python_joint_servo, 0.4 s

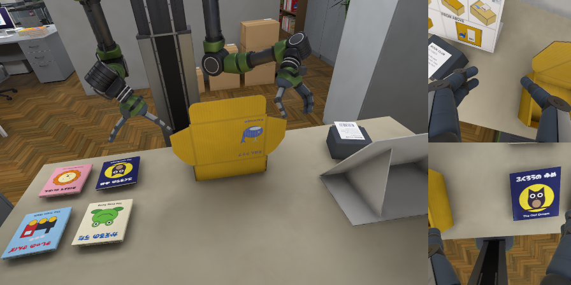R joints -10 -18 127 38 -90 101, 383 -109 133, 20 0 -98, 2 -100 0, 126, tips 0 -103 127, 12 103 129, -12 102 129. L joints 56 -7 116 61 -108 53, 424 437 182, 64 7 -77, 20 -98 8, 73, tips 0 46 146, 12 -45 146, -12 -44 147. Torso joints 685. Base. Camera 1078 109 595, -79 4 -61, 12 99 -8
right.servo_j([-0.168, -0.309, 2.210, 0.656, -1.575, 1.756])
right.gripper.move(0.126)
right.move_thumb(0.000, -0.103, 0.127)
right.move_index(0.012, 0.103, 0.129)
right.move_middle(-0.012, 0.102, 0.129)
left.servo_j([0.981, -0.120, 2.027, 1.068, -1.881, 0.919])
left.gripper.move(0.073)
left.move_thumb(0.000, 0.046, 0.146)
left.move_index(0.012, -0.045, 0.146)
left.move_middle(-0.012, -0.044, 0.147)
torso.move(0.685)
base.move(0.000, 0.000, 0.000)

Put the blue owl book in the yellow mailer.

right.servo_j([-0.171, -0.312, 2.213, 0.654, -1.573, 1.758])
right.move_index(0.012, 0.102, 0.128)
left.servo_j([0.986, -0.121, 2.027, 1.070, -1.884, 0.917])
left.move_thumb(0.000, 0.045, 0.146)
left.move_index(0.012, -0.044, 0.146)
base.move(0.014, -0.015, 0.001)
